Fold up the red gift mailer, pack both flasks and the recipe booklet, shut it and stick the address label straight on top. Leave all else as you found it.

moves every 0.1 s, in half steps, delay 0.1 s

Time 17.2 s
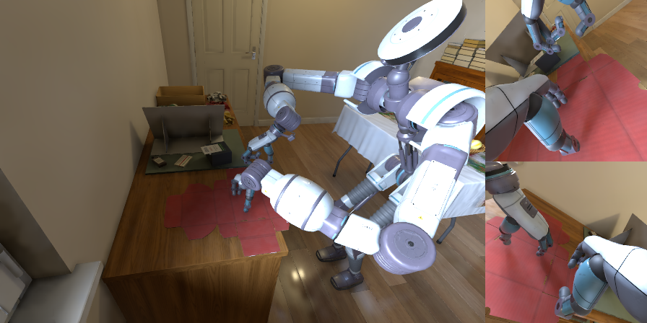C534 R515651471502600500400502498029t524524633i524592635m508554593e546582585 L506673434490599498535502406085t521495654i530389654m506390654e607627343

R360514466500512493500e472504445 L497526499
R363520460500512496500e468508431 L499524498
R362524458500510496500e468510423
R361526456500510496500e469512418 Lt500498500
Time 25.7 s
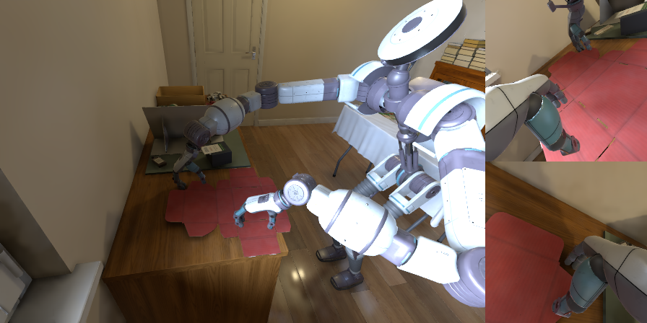C534 R447670457533594499406533504085t522505653i530610654m506611654e533592540 L520666393498600509600502495085t521495654i529389654m506389654e643623321

R531508504 L510542467501472497500e521508499
R542508506 L504554491499490498500e509512504
R548508508 L499556498
R541488509498500497500 L499544498
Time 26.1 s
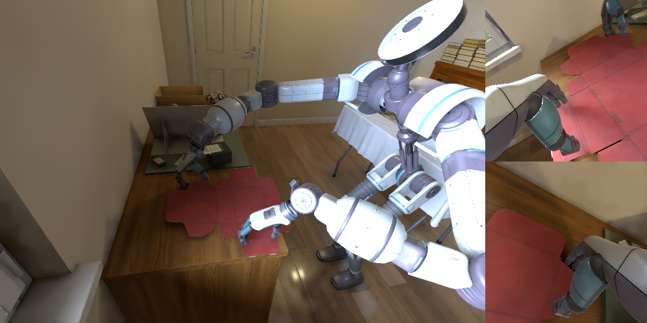C534 R453670458532595499405532504086t522505653i530612654m506611654e534592546 L521674387498599511599501514085t521495654i529389654m506389654e646625321

R533456507492498495500i500498501
R525428505486498497500i500496501e507468555 L503534501501500497500t501499500
R529420505482498497500 Lm499498502
R540428510481496500500i501495500
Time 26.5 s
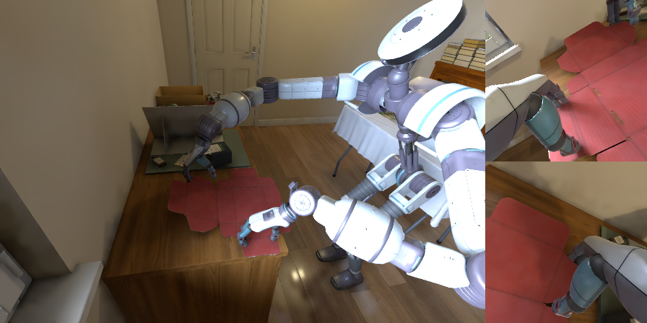C534 R460660460533594493406533501086t522505653i529613655m506611654e536588558 L521674387498600510599501514086t520496653i529389654m506391653e646625321

R549434514479494504500i501495500 Lt502498500m499497503
R561448513478494507500i501495500 Lt502498500m499497503
R571460514479494511500 Lm499496503
R581474515483494514500e541498590
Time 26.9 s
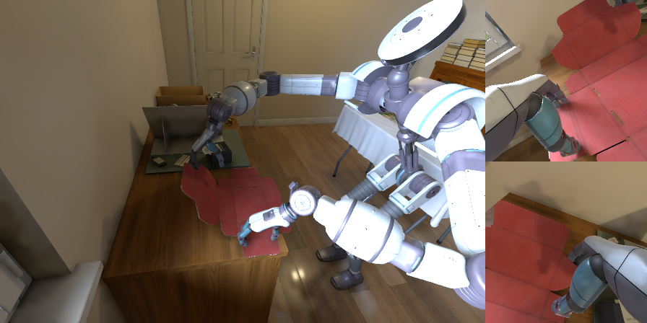C534 R471647462528594480404528493085t522505653i530610655m506611654e542587576 L521674387497600509599502513085t520496653i529389654m506391654e646625321

R585484514491492515500e540492581 Lt503497500
R586494512496492517500t500496500i499501501m500504500 Lt503497501m499495503
R586500509498494515500t500493500i499505501m500507500
R581504508498498511500i499506500
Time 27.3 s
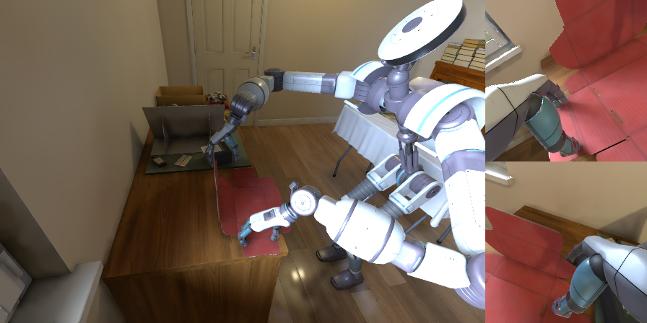C534 R488643466517595475402514487089t522503653i530613655m506613655e549587591 L521674387496600509599502513085t520495653i529389654m506390654e646625321

R574508508500500507500i499504500m500504500 Lm498495502
R564512504e517502523 Lm498494502
R559514500e513498520 Lt504497501
R555520501503498498500e510500515
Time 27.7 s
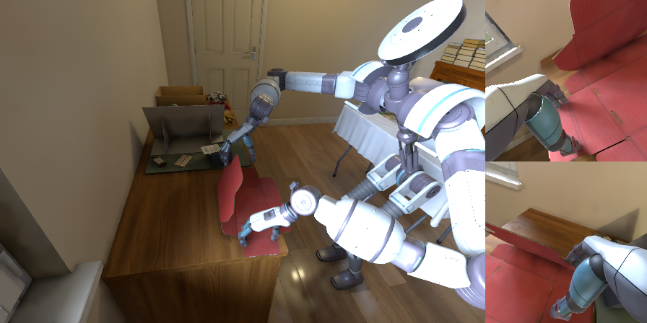C534 R504644467511596475401508487101t522498653i529620655m506620654e553587597 L521674387496600509599503513085t520495653i529389654m506390655e646625321

R554530499506496498500
R537524498i501499500m500498500 Lm498494501
R517516496503498498500i501498500 Lt505498500m498493501
hold
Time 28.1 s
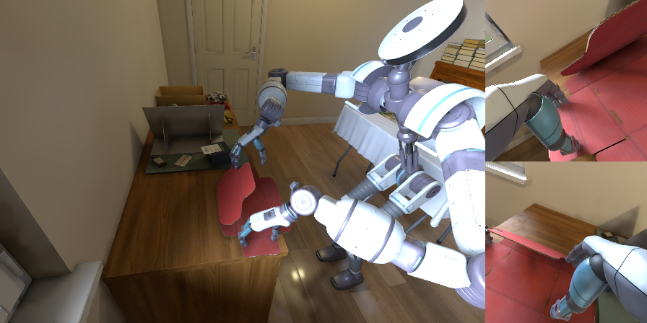C534 R514648468511597477401508486101t522498653i530620655m506619654e554589598 L521674387497600509599502513084t520495654i529389654m506390654e646625321

Ri500497500 Lm499493502
Ri500499500
hold
Ri500501500 Lt505498500
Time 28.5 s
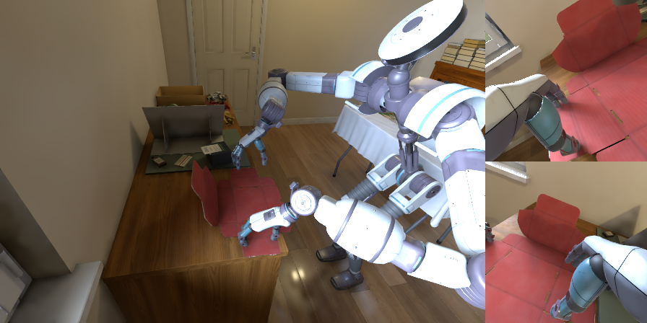C534 R514648468512597478401509486099t522498653i530617655m506618654e554589598 L521674387497600509599502513085t521495653i529389654m506390654e646625321

R493502497
R492502495
Lt506498501m498492502
hold
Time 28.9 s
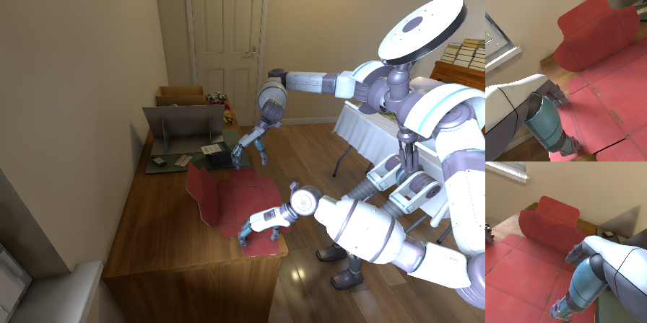C534 R513648468512597478401509486100t522498653i530618655m506618654e554589597 L521674387496600509599502513085t521495653i529389654m506390654e646625321

hold
R513522499504492500500
R531538499510482501500
R539550499513476501500
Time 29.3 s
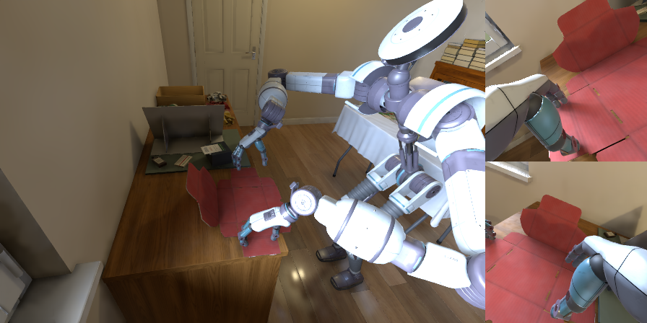C534 R517651468513597481402509480100t522498653i530618655m506618654e554590598 L521674387497600509599502513085t521495653i529389654m506390654e646625321

R537550498511472502500e503508501
R533554500511474502500e502508499
R529552501511480502500e500510500 Lt506498500m498491502
R519536500
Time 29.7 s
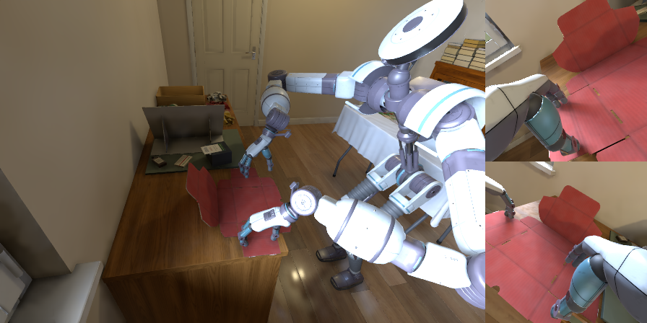C534 R525661469512599491407509465100t522498653i530618655m506618654e554592597 L521674387497600509599502513085t521494653i529389654m506390654e646625321

R503516498502496499500 Lt507498500
hold
R493498500499502498500 Lt507498501
R482470502494512499500
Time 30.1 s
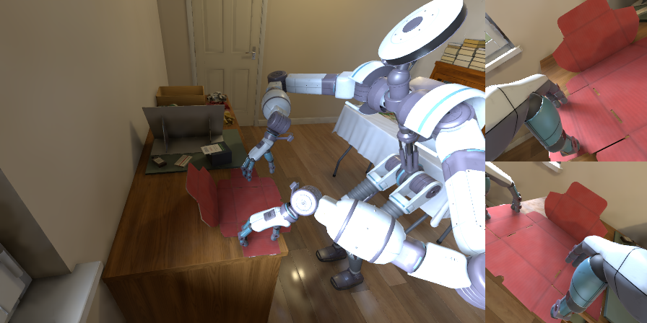C534 R525663469513599492407509463100t522498653i530618655m506618654e554593598 L522674387497600509599502513085t521495653i529389654m506390654e646625321

R466440503491522496500
R452424502486530497500e502474506
R445430499485532495500e498476501
R431444496488524496500e496478500 Lt507499501m498491502
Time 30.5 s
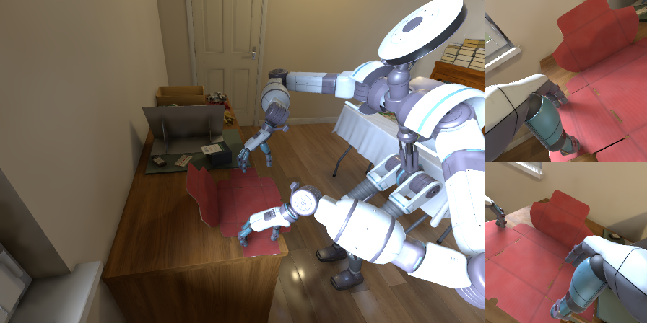C534 R518649469512597481402508481100t522498653i530618655m506618654e555588599 L522674387497600509599502512084t521494653i529389654m506390654e646625321

R420456501489514498500e497484499
R422476526e511488517 Lm498490502
R428490555496502500500e528490537
R437500576e539488551 Lt507499500
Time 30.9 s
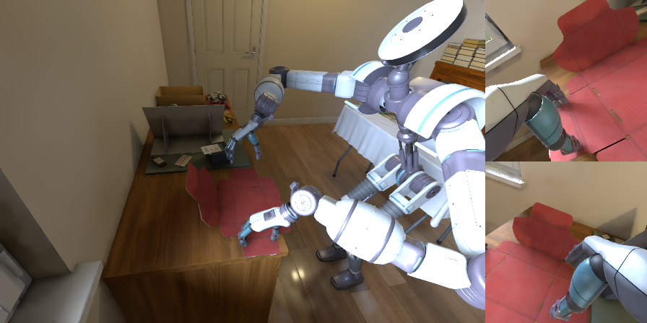C534 R503642474512596475401509486100t522498653i530618655m506618654e557586602 L521674387497600509599502512084t521494654i529389654m506390655e646625321

R449504580499502503500t500502500i500499500m500498500
R500508559506502513500t500506500i500495500m500495500
R556508533512500526500t500509500i500492500m500492500
R598512509516500532500t500510500i500490500m500490500 Lt506499500
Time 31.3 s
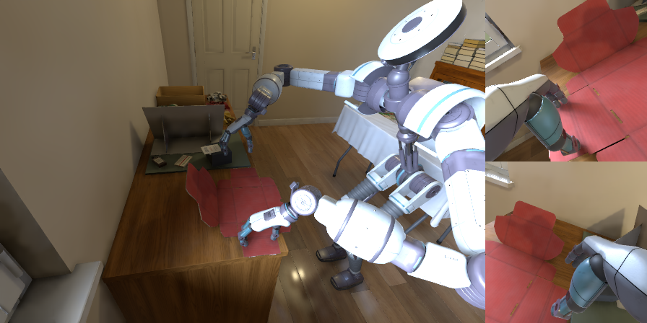C534 R503642487503597478401500487090t522503653i530614655m506614654e565585612 L521674387497600509599502513085t522495653i529389654m506390655e646625321

R608512495515502535500t500511500i500490500m500489500e514516510
R606520473515502535500t500511500i500489500m500489500e486526483 Lt505500500
R599528454513502535500t500510500i500489500m500489500e463542457 Lm499490501
R585536436509502530500t500510500i500489500m500489500e444560427
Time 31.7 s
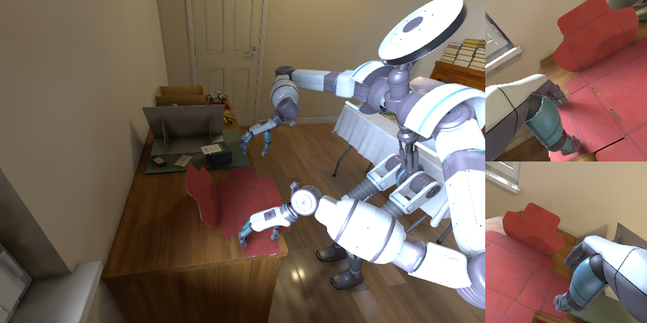C534 R523645484478597487404476487063t522516653i530600655m506600655e564591610 L522674387496600509599503513084t523494653i529389654m506389655e646625321

R573540425507502526500t500509500i500489500m500489500e433570403
R564542419506502525500t500509500i500495500m500495500e431576385 Lt504501500
R565542416505502523500t500502500i500495500m500495500e435580373 Lt504501501
R563542417503502524500t500502500e446582366 Lt503501501
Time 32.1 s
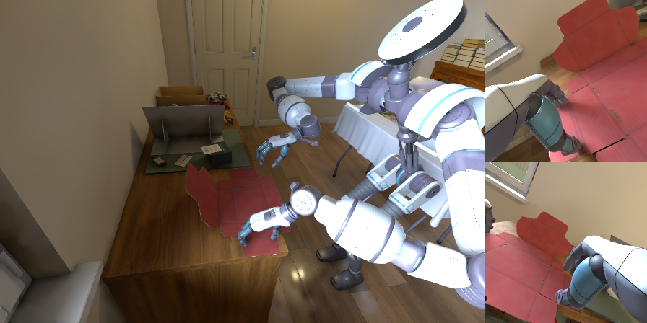C534 R537652470461591491409460488044t522526653i530591655m506590655e552605589 L521674387497600509599502513085t523494653i529389654m506389654e646625321

R560544419503502524500m500499500e457582359
R550554433503504524500t500507499i500494499m500498499e472576378
R539562449502502525500t500502500i500499500m501500500e491572404
R523568469500500526500i500501500m500500501e517580449 Lt502501500
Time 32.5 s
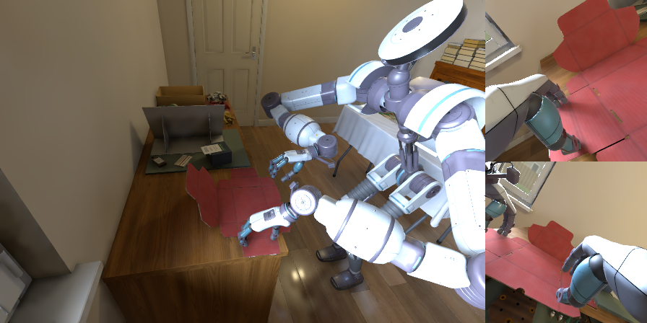C534 R548662457445583493418445489037t522529653i530585654m506588654e547621565 L521674387497600509599502513084t523494654i529389654m506389654e646625321

R514568484498500523500m500501500e538586485
R504546495499500513500e533560503
R498520497499500506500e515524505 Lm499489502
R495504496 Lt502502500m499489502
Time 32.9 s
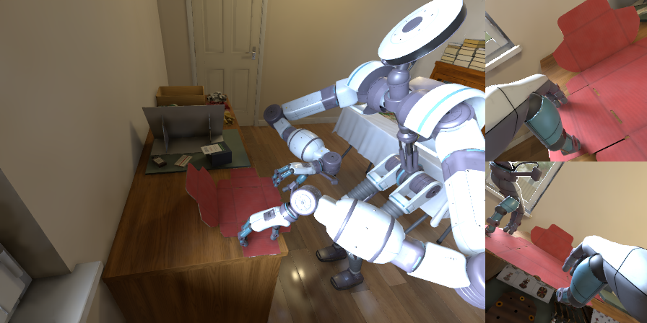C534 R549670456436577492424436489040t522528653i530588655m506589654e552633564 L522674387497600509599502513084t522494654i529389654m506389654e646625321

Lt501502500
hold
hold
R477468508504500483500e512496537
R455432519503500467500
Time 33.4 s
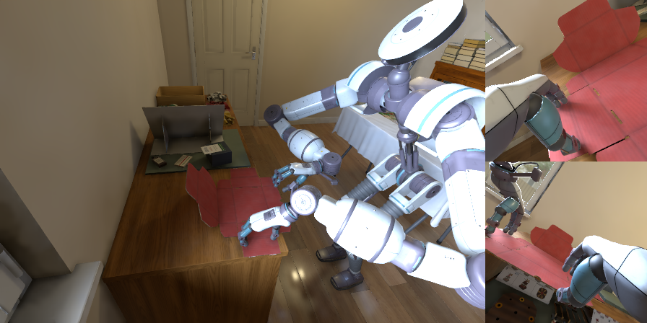C534 R549670456437577492424436489040t522528653i530588655m506589654e553633566 L521674387497600509599502514085t522494653i529389654m506389654e646625321

R433416529500500460500
R418424531496498460500t500498500i500502500m500501500e497418588 Lt500502500
R394434535489496460500t500497500m500502500e511408602
R375438539482494457500i500502500e524404613
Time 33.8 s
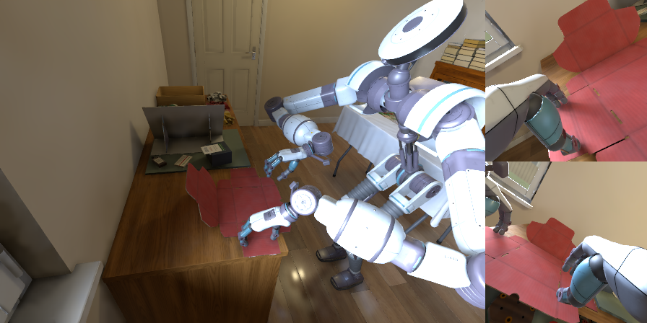C534 R537655461460591491409459489042t522527653i530589655m506589654e553618583 L521674387497600509599502514084t522494653i529389654m506389654e646625321

R364440544479494456500e532408605 Lt500503499
R360442542476494456500e530420585
R356448535476494456500e519436552
R355458526478496455500e503454524
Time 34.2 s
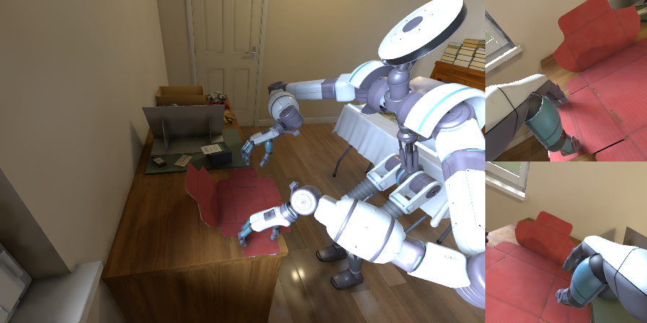C534 R512642469490597478401487489045t522525653i530591655m506591654e558602599 L521674387496600509599503514085t522495653i529389654m506389654e646625321

R356478512479500456500e482474487
R357496499482504457500e467490459 Lt500503501m499489502
R359514488485506458500e454504432
R361520482488506458500e447506413
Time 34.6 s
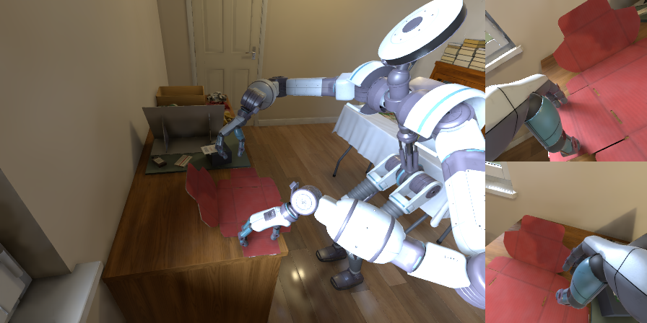C534 R486637470520592465402517488045t522525653i530591655m506591654e552599592 L521674387496600509599502514085t522494653i529389654m506389655e646625321

R366524479489506460500 Lt500503500m499488502
R373524479488506463500
R394534475487508465500
R417548470485510469500
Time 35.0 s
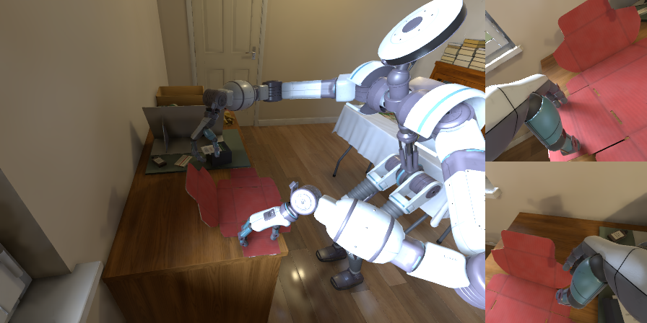C534 R461640466544578456411544489045t522525653i530591655m506591654e542601570 L521674387496600509599502514085t522494653i529389654m506390655e646625321

R459558465483512480500
R501562464483512492500t500502500i500499500e508540495
R527560464485512498500t500505500i500495500m500496500 Lm499487501
R531556463487512499500t500506500
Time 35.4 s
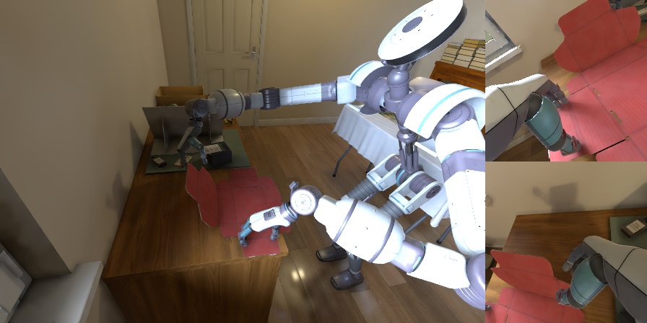C534 R456648459550566444416554488044t522526653i530590655m506591654e542608565 L521674387496600509599502514085t522495653i529389654m506390655e646625321

R528554463487510499500i500495500m500496500
R527550461490508499500t500504500i500495500m500496500
R518536472493504500500t500504500i500495500m500496500
R505518485497502499500t500504500i500494500m500496500
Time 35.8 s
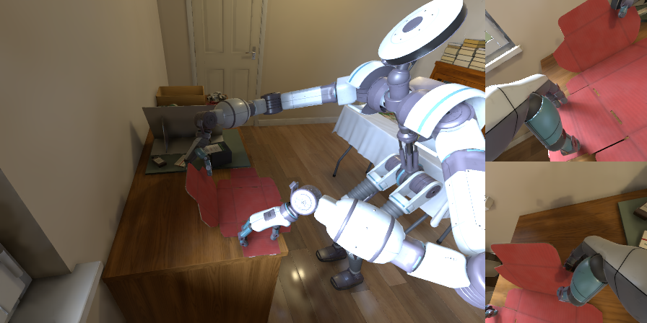C534 R463657452547561436416553489032t522532653i530583655m506585654e545616567 L521674387497600509599502514085t522494653i529389654m506389654e646625321

Rt500504500i500494500m500496500 Lt499504499
R496506498t499504500i500494500m500496501
Rt499504500i500494500m500496501
Rt500504500i500494500m500495500
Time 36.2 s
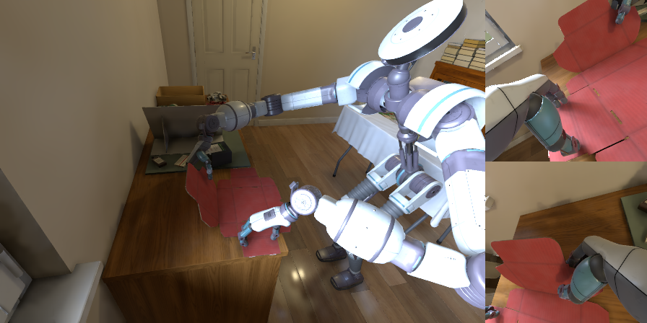C534 R463658451546561435416553489021t521537653i530576655m506580655e545616567 L521674387496600509599502514085t521495653i529389654m506389654e646625321

Rt500505500i500494500m500494500 Lt499503500
Rt500505500i500494500m500494500
R496506498t500505500i500493500m500495500
Rt500505500i500494500m500494500
